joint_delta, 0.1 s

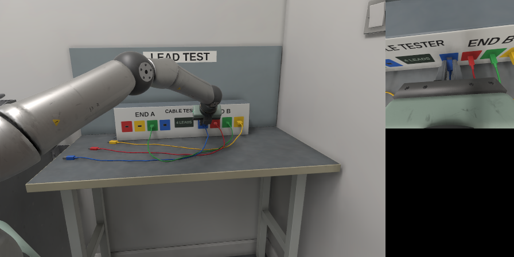R joints -5 64 -6 47 60 41 -76, 874 144 75, 57 53 -63, 67 -74 -1, 14. Torso joints 426. Camera 15 -432 334, 77 57 -27, 59 -81 -2

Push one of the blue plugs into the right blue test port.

R490522491460491504528487
